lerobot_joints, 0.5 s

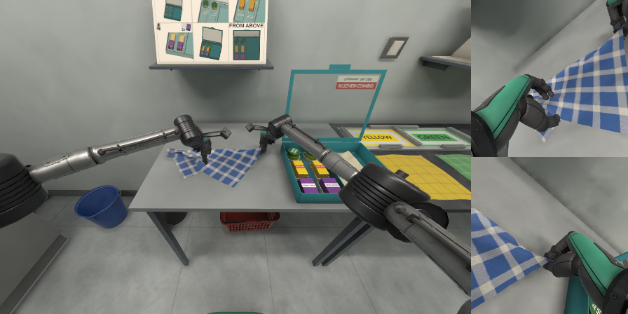R joints 75 13 -61 42 43 -54 29, 737 -130 27, 0 3 -100, 100 1 0, 0, tips 14 42 124, 24 49 125, 4 48 125, -10 43 56, -22 42 51. L joints 85 37 -86 91 45 -66 64, 625 117 81, 4 0 -100, -100 -4 -4, 40, tips 15 -19 124, 24 -74 125, 6 -75 125, -10 -40 66, -21 -39 60. Torso joints 232. Base. Head 0 33. Camera 150 0 491, 76 0 -66, 0 -100 0
{"right_j1.pos": 75.1, "right_j2.pos": 13.0, "right_j3.pos": -60.9, "right_j4.pos": 41.9, "right_j5.pos": 43.0, "right_j6.pos": -53.8, "right_j7.pos": 28.6, "right_grip.pos": 0, "right_thumb_x.pos": 13.9, "right_thumb_y.pos": 42.5, "right_thumb_z.pos": 124.5, "right_index_x.pos": 24.0, "right_index_y.pos": 49.4, "right_index_z.pos": 125.5, "right_middle_x.pos": 4.3, "right_middle_y.pos": 47.6, "right_middle_z.pos": 125.2, "right_ring_x.pos": -10.5, "right_ring_y.pos": 42.9, "right_ring_z.pos": 55.9, "right_little_x.pos": -22.0, "right_little_y.pos": 41.9, "right_little_z.pos": 51.0, "left_j1.pos": 85.3, "left_j2.pos": 37.4, "left_j3.pos": -85.8, "left_j4.pos": 91.1, "left_j5.pos": 44.8, "left_j6.pos": -66.0, "left_j7.pos": 64.5, "left_grip.pos": 42, "left_thumb_x.pos": 15.2, "left_thumb_y.pos": -19.1, "left_thumb_z.pos": 124.3, "left_index_x.pos": 23.7, "left_index_y.pos": -74.3, "left_index_z.pos": 125.0, "left_middle_x.pos": 6.5, "left_middle_y.pos": -74.6, "left_middle_z.pos": 125.4, "left_ring_x.pos": -9.8, "left_ring_y.pos": -40.3, "left_ring_z.pos": 65.6, "left_little_x.pos": -21.0, "left_little_y.pos": -39.4, "left_little_z.pos": 59.7, "t1.pos": 231.6, "forward.pos": 0.0, "left.pos": 0.0, "turn_left.pos": 0.0, "pan.pos": 0.1, "tilt.pos": 32.9}

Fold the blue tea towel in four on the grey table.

{"right_j1.pos": 75.1, "right_j2.pos": 13.1, "right_j3.pos": -60.9, "right_j4.pos": 42.3, "right_j5.pos": 42.9, "right_j6.pos": -53.9, "right_j7.pos": 28.8, "right_grip.pos": 0, "right_thumb_x.pos": 17.1, "right_thumb_y.pos": 63.5, "right_thumb_z.pos": 115.7, "right_index_x.pos": 20.6, "right_index_y.pos": 39.4, "right_index_z.pos": 121.3, "right_middle_x.pos": 5.0, "right_middle_y.pos": 38.0, "right_middle_z.pos": 120.2, "right_ring_x.pos": -10.7, "right_ring_y.pos": 43.2, "right_ring_z.pos": 55.7, "right_little_x.pos": -21.4, "right_little_y.pos": 41.3, "right_little_z.pos": 51.3, "left_j1.pos": 85.3, "left_j2.pos": 29.3, "left_j3.pos": -88.7, "left_j4.pos": 93.8, "left_j5.pos": 42.7, "left_j6.pos": -72.2, "left_j7.pos": 72.6, "left_grip.pos": 42, "left_thumb_x.pos": 15.2, "left_thumb_y.pos": -18.3, "left_thumb_z.pos": 124.0, "left_index_x.pos": 23.4, "left_index_y.pos": -74.5, "left_index_z.pos": 125.0, "left_middle_x.pos": 6.5, "left_middle_y.pos": -74.6, "left_middle_z.pos": 125.5, "left_ring_x.pos": -9.9, "left_ring_y.pos": -40.3, "left_ring_z.pos": 65.7, "left_little_x.pos": -20.7, "left_little_y.pos": -39.4, "left_little_z.pos": 59.7, "t1.pos": 230.9, "forward.pos": 0.0, "left.pos": 0.1, "turn_left.pos": 0.0, "pan.pos": 0.1, "tilt.pos": 32.9}
